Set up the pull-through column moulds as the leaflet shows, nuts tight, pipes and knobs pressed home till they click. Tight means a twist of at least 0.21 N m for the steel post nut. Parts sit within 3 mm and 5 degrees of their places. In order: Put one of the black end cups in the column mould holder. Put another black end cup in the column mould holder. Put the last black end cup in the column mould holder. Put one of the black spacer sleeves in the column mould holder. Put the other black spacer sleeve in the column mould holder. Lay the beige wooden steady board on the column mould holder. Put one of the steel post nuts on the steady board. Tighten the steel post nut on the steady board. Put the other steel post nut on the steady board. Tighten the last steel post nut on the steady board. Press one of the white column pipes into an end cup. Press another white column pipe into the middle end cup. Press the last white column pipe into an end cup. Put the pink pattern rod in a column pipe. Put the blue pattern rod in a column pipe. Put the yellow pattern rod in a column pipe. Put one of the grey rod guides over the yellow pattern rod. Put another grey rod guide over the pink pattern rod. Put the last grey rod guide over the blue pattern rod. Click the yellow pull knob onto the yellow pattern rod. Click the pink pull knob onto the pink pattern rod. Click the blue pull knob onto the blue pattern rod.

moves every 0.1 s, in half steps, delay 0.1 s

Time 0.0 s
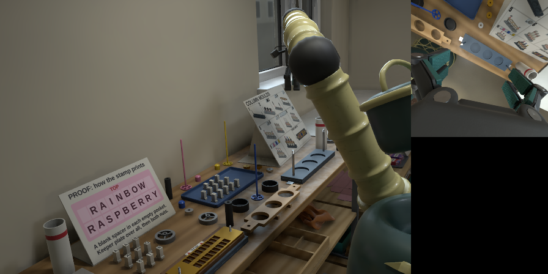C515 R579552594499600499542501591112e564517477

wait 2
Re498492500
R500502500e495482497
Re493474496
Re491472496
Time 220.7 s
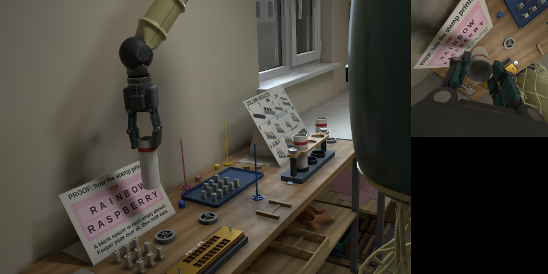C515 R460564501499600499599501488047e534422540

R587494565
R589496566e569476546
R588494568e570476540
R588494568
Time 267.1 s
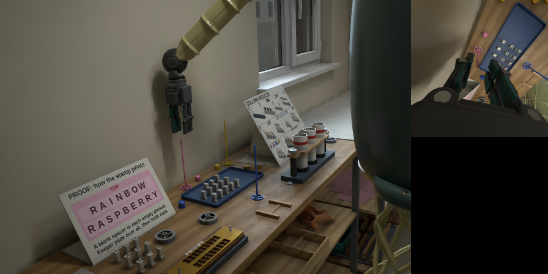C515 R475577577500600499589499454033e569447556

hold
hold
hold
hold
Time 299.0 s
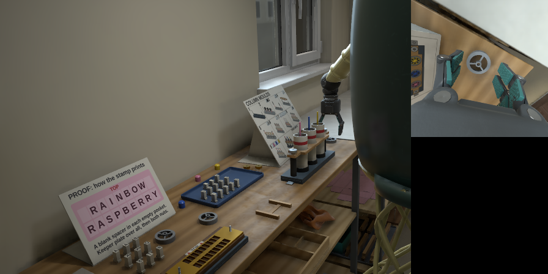C515 R639621679499600498589500454074e668487592

R497498497
hold
hold
R498516500502500500500
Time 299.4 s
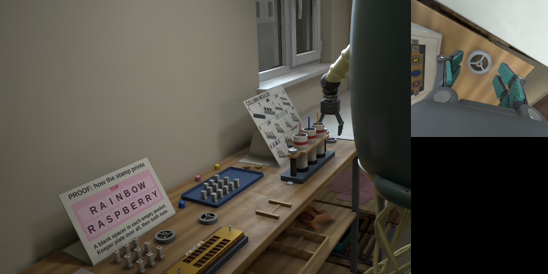C515 R638621679499600498589500454074e668487592

R497532497502500499495
R497538497
R494530499
R497518497
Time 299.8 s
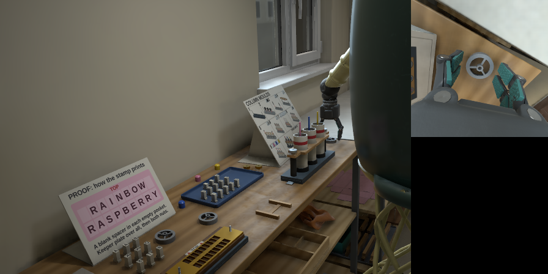C515 R638628679500600499589500454074e667491592

hold
hold
R500498498500500500475
hold
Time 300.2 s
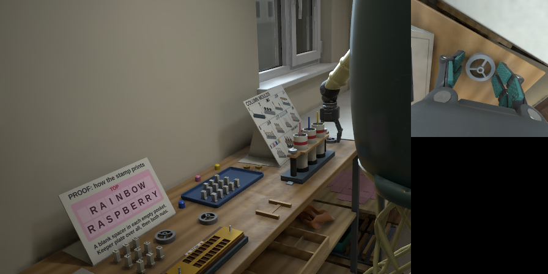C515 R638629679500600499589500454066e666493592

hold
hold
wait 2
R496476493
R492454483
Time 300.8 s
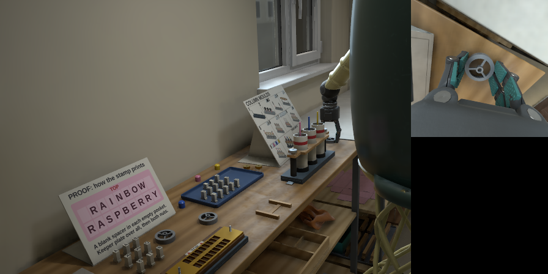C515 R638630679500600499589500454056e666493592

R480432466e518420492
R470426447500498500500e517408490
R466420438e518400484
R467420436498498500500e517410484
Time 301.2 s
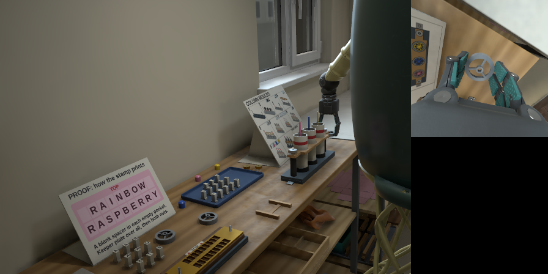C515 R634618672500600500589501455056e670477591

R465420435e514410479
R466424438498498500500e510416478
R466422438e508418475
R467422436498498500500e507420473
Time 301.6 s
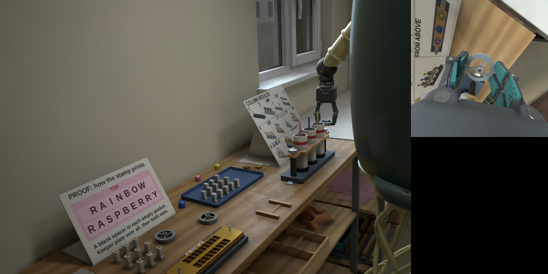C515 R627601658499600501590501456056e673457586

R465420435e503422472
R465422435498498500500e499426471
R464424437e498428468
R464430437498498500500e498434468
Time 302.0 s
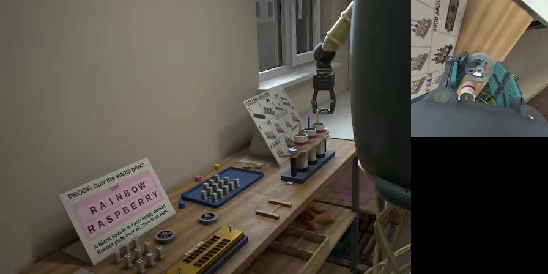C515 R620584645499600501590501457056e674440580

R464452431e490446475
R461474426498498500500e478456480
R465494435
R470504449498498500500
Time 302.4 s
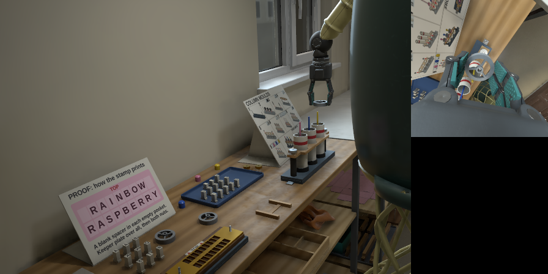C515 R614574632499600500591501458056e672427574

R479506462
R485504471500498500500
R490502481
R492500490
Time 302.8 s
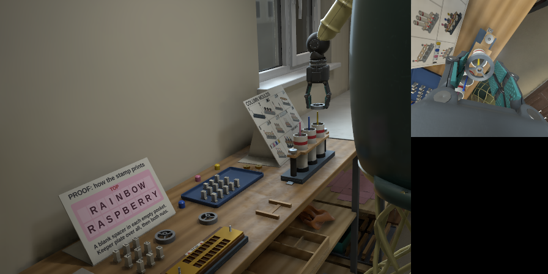C515 R608575622500600500591500459056e668424573

R495500495
hold
hold
hold
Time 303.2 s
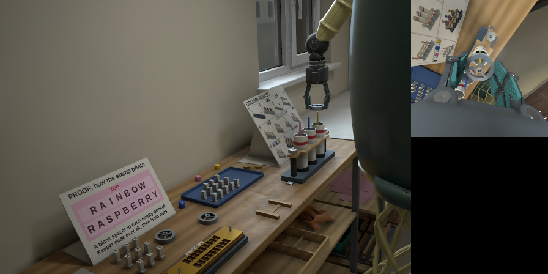C515 R607575620500600500591500459056e667424573

hold
hold
hold
R500512498e489504503
R501524496498500500500e485514511
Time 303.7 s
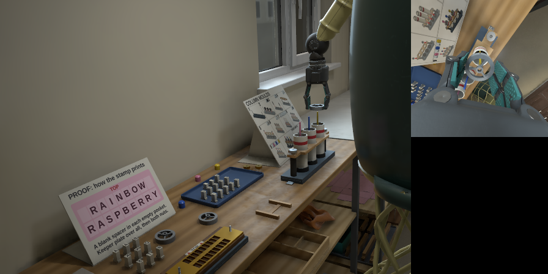C515 R607575620500600500591500459056e667424573

R499526498
R498526500
R500536498
R500544498
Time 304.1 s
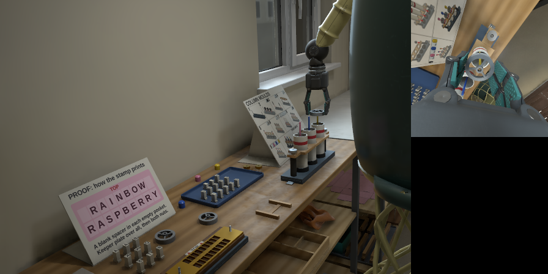C515 R607581620500600499591499459056e664427575

R500542498
R500536498e479518511
R500528498
R500522498
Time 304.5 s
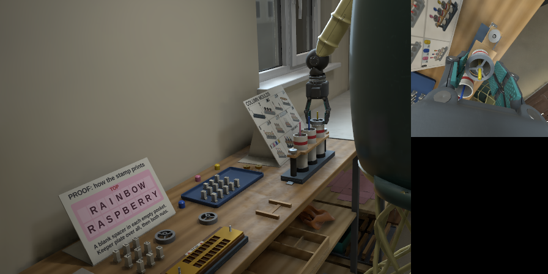C515 R607591620500600499591500459056e661432579

R499512498
hold
hold
R500500500500500500511
hold
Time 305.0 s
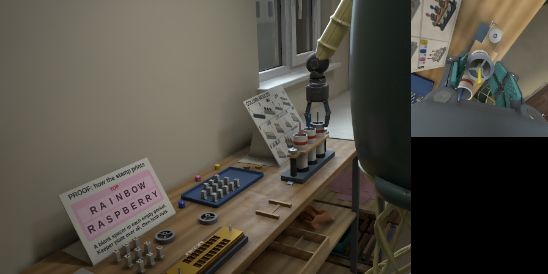C515 R607593619500600499591500459056e659434580

hold
hold
R499496498
R497476495
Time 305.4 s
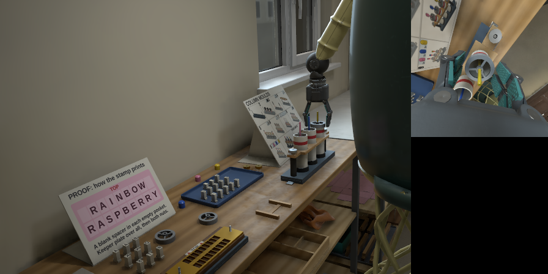C515 R607593620500600499591500459067e659434580

R491458487
R472458462e483458479
R455472435500498500500e452456479
R440488419e430462482
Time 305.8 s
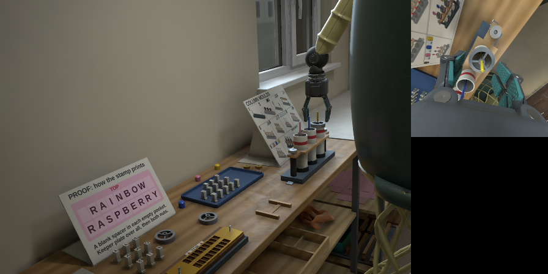C515 R605587616500600499591500459067e659428577

R435498413e418468483
R435504413498498500500e410474481
R433506413e406478478
R431506412500498500500
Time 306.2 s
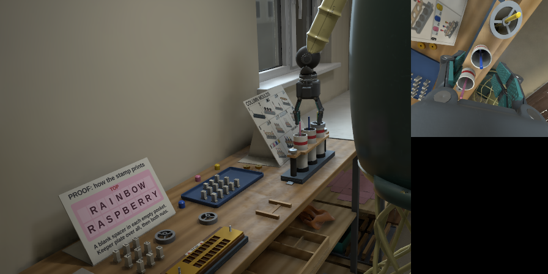C515 R592585598500600499592500461067e641421572

R431504414500498500503
R428504416e405486468
R430506418500498502500e402490463
R429510420500496502500e399496460
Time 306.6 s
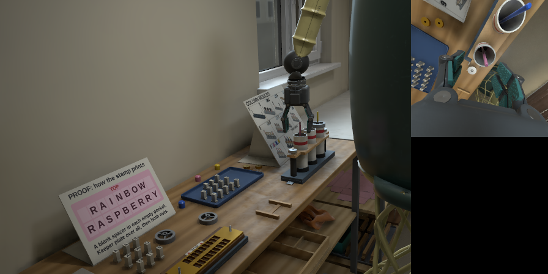C515 R577587580500600499592499462070e619417566

R427516422e399504458
R425522421498498500500e398510456
R426524424
R426524426500498500500
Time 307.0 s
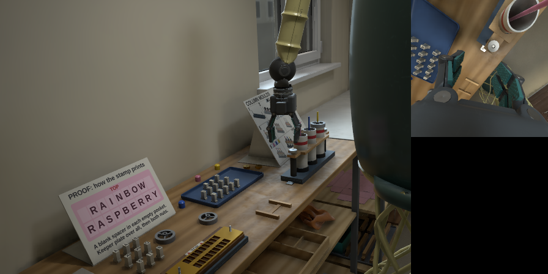C515 R561590563500600499593499463070e595417556

R426526426500498502500
R424526427500498502500e414522449
R423526431e417524446
R421526430500498500500e424526448
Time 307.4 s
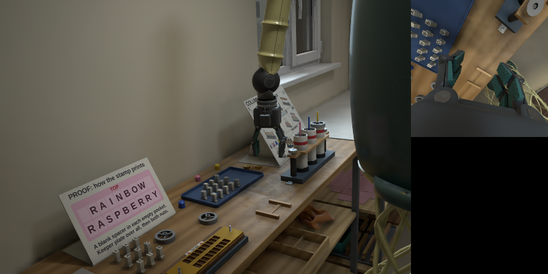C515 R545596547500600499593499464070e575421545

R421526428500498500503e432528450
R420524432500498502500e438528451
R420526434e449534466
R420526434500498502500e459540481
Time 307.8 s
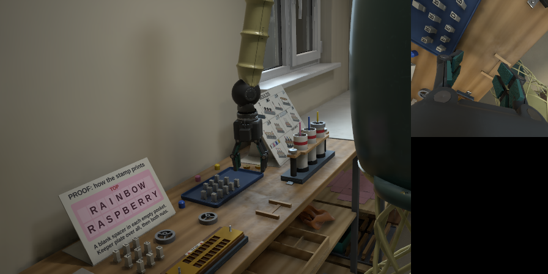C515 R530601534501600499594499465073e560427533

R417526436500498502500e464542487
R417526438500498502500e468548496
R415526437500498500500e475558510
R414526439500498500500e483568525
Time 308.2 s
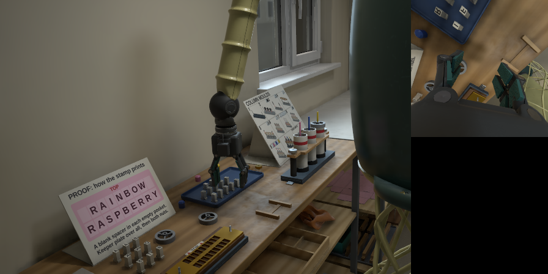C515 R510607518500600499594499467073e552437531

R414526441500498502500e488576532
R415526445e491586537
R413526445e491598537
R411526444500498502500e489606528
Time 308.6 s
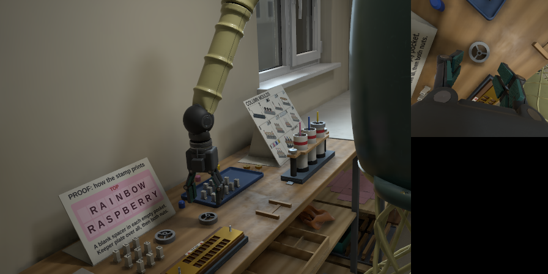C515 R494612506501600499595499468073e548454537

R413526445e481604510
R414526447501498502500e478600497
R419524453e480596491
R439520464e485572488
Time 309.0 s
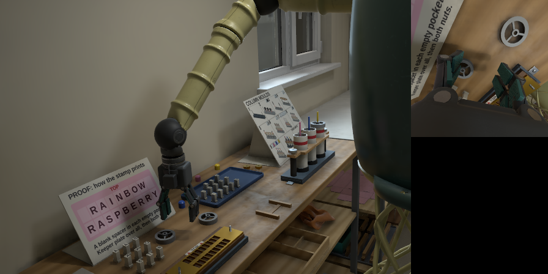C515 R472618493501600499595499470073e545476540

R460512478e485540484
R480504489e491510487
hold
hold
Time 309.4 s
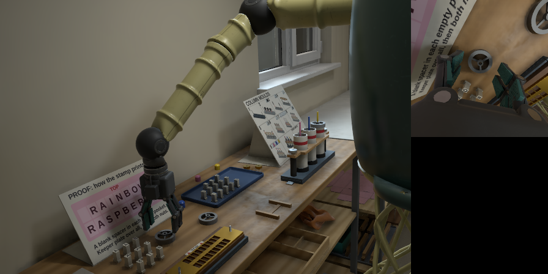C515 R463621488500600499595499470073e542487537

hold
hold
hold
R503516503
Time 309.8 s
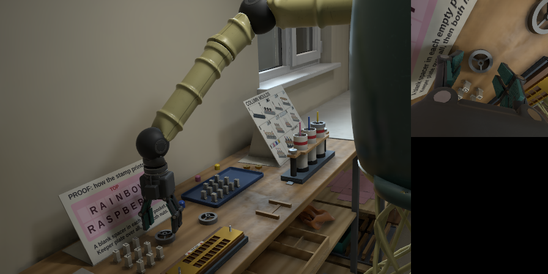C515 R463621488500600499595500470073e542487537

R505534505500498500496e504538509
R503540503
R501534502
R500518500
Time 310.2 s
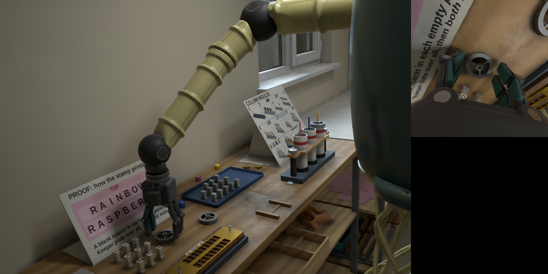C515 R463627489500600499596500471069e542493538

hold
hold
R500500500500500500476
hold
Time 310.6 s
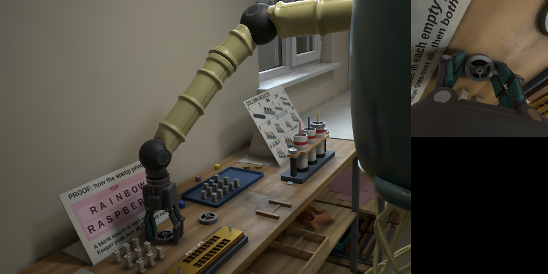C515 R463629488500600499596500471069e542494538

hold
hold
hold
hold
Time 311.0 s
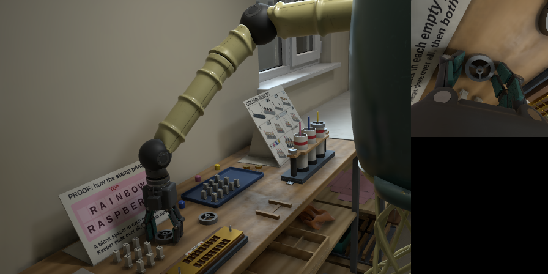C515 R463629488500600499596500471069e542494538

hold
hold
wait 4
R502500500
hold
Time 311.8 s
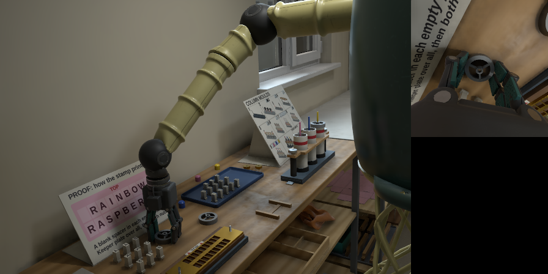C515 R463629488500600499596500471056e542494538

hold
hold
R505478505
R515458512
R537452532500498500500
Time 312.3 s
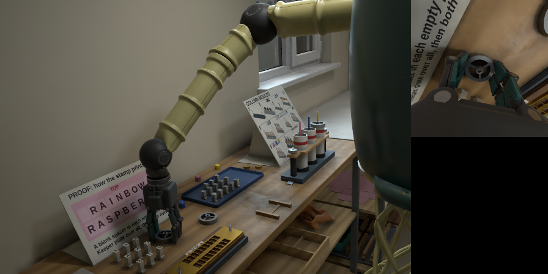C515 R464628489500600499596500471056e543493539

R562460549498494500500
R573462562498494500500
R578462565499494498500
R579462563500494498500
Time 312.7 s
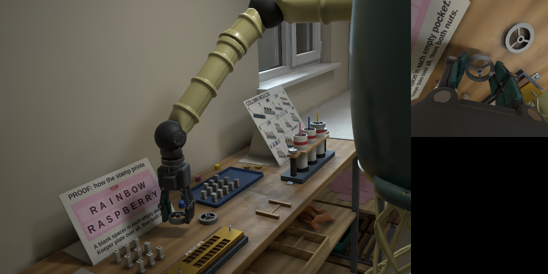C515 R475619499499600499596501474056e552482550

R579462563500492498500e565446554
R578462565500492498500e568448550
R578464567500494498500e576452552
R580464566499494498500e577456548
